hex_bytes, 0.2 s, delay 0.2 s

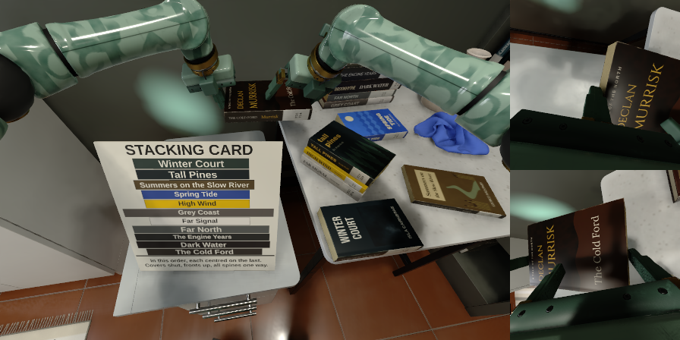R 92 306 480, -34 84 43, 94 28 20, 110. L -87 328 488, 16 95 26, 98 -17 2, 0. Base. Head 9 52. Camera 1188, 0 78 62, 100 0 0

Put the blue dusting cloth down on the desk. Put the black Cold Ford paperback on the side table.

6966E799681C7E57B205C6C061F90380281B7B2FFF800800800800800
